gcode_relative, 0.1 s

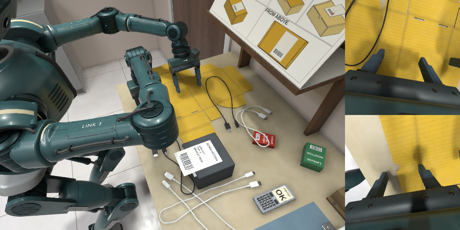R 388 -28 29, 5 0 -100, 100 0 5, 70. L 556 -10 36, 0 -43 -91, -100 0 0, 80. Base. Camera 295 -613 624, 19 63 -75, 93 -37 -8

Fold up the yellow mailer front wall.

T2 G91 G1 X0.0 Y-0.1 Z-3.2
